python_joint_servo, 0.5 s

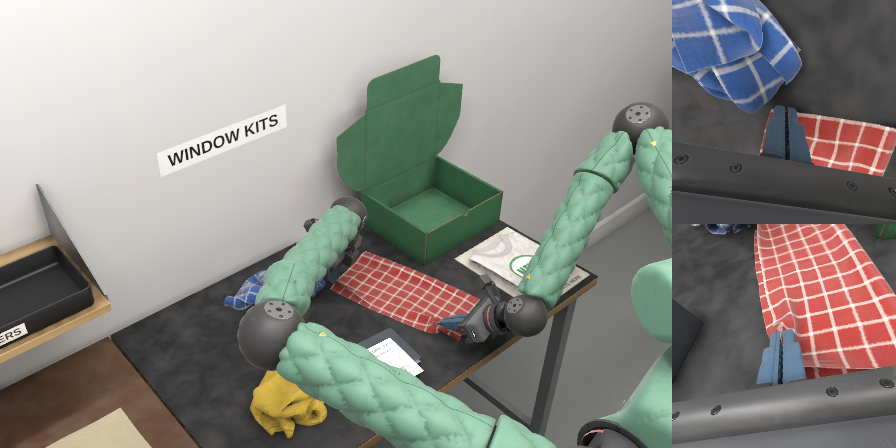R joints -66 147 52 143 23 -74 -64, 612 -48 33, 80 21 -56, 26 -97 0, 2. L joints 102 25 -107 86 89 -75 -104, 907 51 31, 20 6 -98, 26 -97 0, 1. Torso joints 492. Base. Camera -201 910 1223, 63 -50 -59, -63 -78 -2
right.servo_j([-1.154, 2.559, 0.907, 2.490, 0.397, -1.285, -1.125])
right.gripper.move(0.002)
left.servo_j([1.777, 0.438, -1.873, 1.507, 1.554, -1.313, -1.812])
left.gripper.move(0.001)
torso.move(0.492)
base.move(0.000, 0.000, 0.000)

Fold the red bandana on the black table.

right.servo_j([-1.155, 2.558, 0.906, 2.490, 0.397, -1.284, -1.124])
right.gripper.move(0.017)
left.servo_j([1.777, 0.437, -1.872, 1.506, 1.555, -1.315, -1.814])
left.gripper.move(0.014)
